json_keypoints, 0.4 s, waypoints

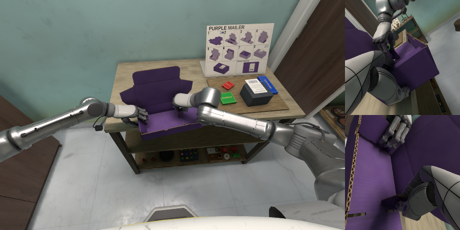R 629 -88 863, 35 0 -94, 42 89 15, 0, tips 18 44 132, 18 57 135, 7 49 68, -11 47 60. L 563 122 851, 5 -27 -96, -17 95 -28, 22, tips 18 -45 132, 25 -83 135, 6 -83 135, -11 -83 131. Base. Head -5 52. Camera 129 -6 1476, 60 -6 -79, -9 -100 0
{"right": {"points": [587.8, -87.1, 975.8, 625.2, -96.5, 861.7, 633.6, -78.6, 864.7], "thumb": [17.6, 44.0, 132.2], "index": [17.9, 56.6, 135.1], "middle": [6.9, 48.7, 68.0], "ring": [-10.9, 46.7, 60.0]}, "left": {"points": [557.9, 154.4, 966.3, 559.9, 141.5, 845.2, 567.1, 101.7, 856.9], "thumb": [17.8, -44.8, 132.0], "index": [24.9, -82.7, 135.2], "middle": [6.5, -83.4, 135.1], "ring": [-11.4, -83.0, 131.2]}, "base": [0.0, 0.0, 0.000], "head": [-0.092, 0.915]}

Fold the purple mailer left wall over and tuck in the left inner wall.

{"right": {"points": [588.0, -88.5, 972.5, 624.8, -97.6, 858.2, 633.3, -79.7, 861.3], "thumb": [26.6, 75.9, 115.2], "index": [23.9, 29.5, 121.0], "middle": [6.8, 48.3, 67.7], "ring": [-10.9, 47.4, 59.5]}, "left": {"points": [558.3, 162.2, 965.7, 563.2, 133.8, 848.4, 567.7, 109.0, 857.7], "thumb": [14.8, -66.8, 122.0], "index": [23.1, -65.9, 132.2], "middle": [6.3, -75.2, 132.7], "ring": [-11.3, -76.2, 129.9]}}
